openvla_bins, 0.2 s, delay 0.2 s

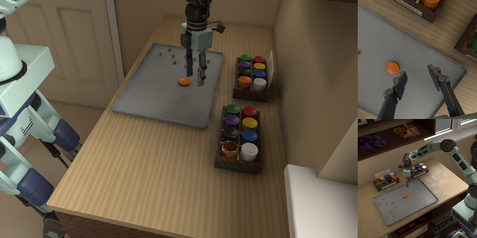R 57 -154 952, 1 72 69, 53 58 -61, 58. Base. Camera 637, 3 -73 -69

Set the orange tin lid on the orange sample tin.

117 119 151 127 127 129 107 128 128 128
